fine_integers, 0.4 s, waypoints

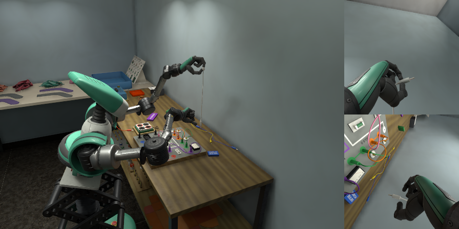R 630 131 1025, 88 0 -47, 0 100 0, 19, tips 17 22 107, 17 70 108, 6 43 74, -10 40 67, -21 39 60. L 655 93 1357, 83 -47 -30, -35 -1 -94, 1, tips 18 -35 106, 20 -56 108, 6 -45 62, -10 -43 55, -22 -42 50. Base. Camera 309 -1164 1667, 12 90 -41, 99 -13 0
62969,13120,102473,45,20581,-16,1923,1660,2245,10658,1683,6995,10782,626,4342,7435,-1006,4007,6663,-2103,3871,5965,65506,9304,135694,-12713,17901,-14518,77,1847,-3470,10613,1979,-5565,10779,650,-4530,6189,-980,-4305,5525,-2181,-4236,5012,0,0,0

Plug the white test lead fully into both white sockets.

67344,14148,101473,62,20594,11,1426,1661,2589,10658,1689,6641,10785,606,4362,7519,-1023,4013,6662,-2152,3946,5889,65629,9330,135654,-12711,17905,-14521,0,2047,-4270,10213,2063,-4754,10268,647,-4451,6264,-1061,-4234,5563,-2214,-4258,4997,5,-17,-2
